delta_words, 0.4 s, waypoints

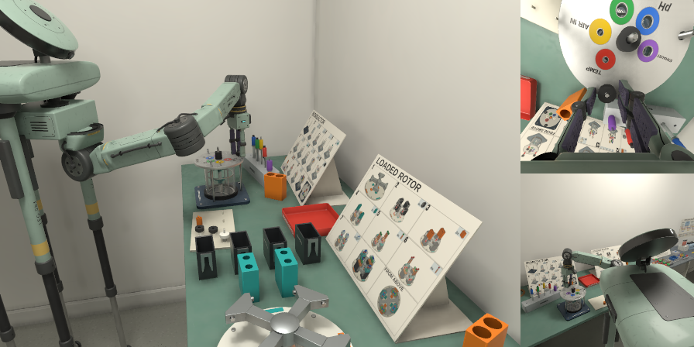R -91 445 1388, 0 100 0, -51 0 86, 37. Base. Camera 624, -1 36 93, 100 3 0

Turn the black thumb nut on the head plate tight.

R down 1 ccw 18 close 16 B500500500
